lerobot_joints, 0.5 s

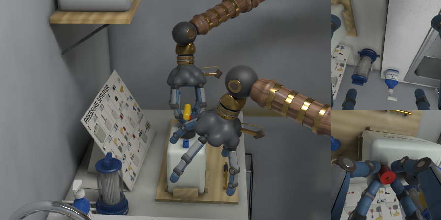R joints 1 66 -94 67 86 -68 -15, 619 231 212, -18 26 -95, 20 95 23, 34, tips 0 -27 178, 26 0 179, -1 27 178, -26 0 178. L joints -49 -51 69 132 44 -81 -10, 403 543 268, 36 5 -93, -91 23 -34, 195, tips 0 110 179, 110 0 179, 0 -110 179, -110 0 179. Torso joints 636. Base. Camera -191 1672 1084, 47 -76 -45, -86 -52 -3
{"right_j1.pos": 1.1, "right_j2.pos": 66.4, "right_j3.pos": -93.6, "right_j4.pos": 67.4, "right_j5.pos": 85.7, "right_j6.pos": -67.9, "right_j7.pos": -15.4, "right_grip.pos": 17, "right_thumb_x.pos": 0.0, "right_thumb_y.pos": -26.6, "right_thumb_z.pos": 178.4, "right_index_x.pos": 26.1, "right_index_y.pos": -0.1, "right_index_z.pos": 178.9, "right_middle_x.pos": -0.6, "right_middle_y.pos": 26.9, "right_middle_z.pos": 178.5, "right_ring_x.pos": -26.0, "right_ring_y.pos": -0.1, "right_ring_z.pos": 178.1, "left_j1.pos": -48.5, "left_j2.pos": -50.7, "left_j3.pos": 69.3, "left_j4.pos": 132.1, "left_j5.pos": 44.0, "left_j6.pos": -81.4, "left_j7.pos": -9.8, "left_grip.pos": 100, "left_thumb_x.pos": 0.0, "left_thumb_y.pos": 109.8, "left_thumb_z.pos": 178.8, "left_index_x.pos": 109.8, "left_index_y.pos": 0.0, "left_index_z.pos": 178.8, "left_middle_x.pos": 0.0, "left_middle_y.pos": -109.8, "left_middle_z.pos": 178.8, "left_ring_x.pos": -109.8, "left_ring_y.pos": 0.0, "left_ring_z.pos": 178.8, "t1.pos": 635.7, "forward.pos": 0.0, "left.pos": 0.0, "turn_left.pos": 0.0}

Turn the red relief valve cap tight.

{"right_j1.pos": -3.6, "right_j2.pos": 66.9, "right_j3.pos": -91.6, "right_j4.pos": 59.5, "right_j5.pos": 89.6, "right_j6.pos": -73.7, "right_j7.pos": -36.7, "right_grip.pos": 18, "right_thumb_x.pos": 0.0, "right_thumb_y.pos": -27.6, "right_thumb_z.pos": 178.4, "right_index_x.pos": 27.2, "right_index_y.pos": -0.1, "right_index_z.pos": 179.0, "right_middle_x.pos": -0.6, "right_middle_y.pos": 27.1, "right_middle_z.pos": 178.7, "right_ring_x.pos": -27.3, "right_ring_y.pos": -0.1, "right_ring_z.pos": 178.3, "left_j1.pos": -48.5, "left_j2.pos": -50.7, "left_j3.pos": 69.2, "left_j4.pos": 132.2, "left_j5.pos": 43.9, "left_j6.pos": -81.5, "left_j7.pos": -9.7, "left_grip.pos": 100, "left_thumb_x.pos": 0.0, "left_thumb_y.pos": 109.8, "left_thumb_z.pos": 178.8, "left_index_x.pos": 109.9, "left_index_y.pos": 0.0, "left_index_z.pos": 178.8, "left_middle_x.pos": 0.0, "left_middle_y.pos": -109.9, "left_middle_z.pos": 178.8, "left_ring_x.pos": -109.9, "left_ring_y.pos": 0.0, "left_ring_z.pos": 178.8, "t1.pos": 635.7, "forward.pos": 0.0, "left.pos": 0.0, "turn_left.pos": 0.0}
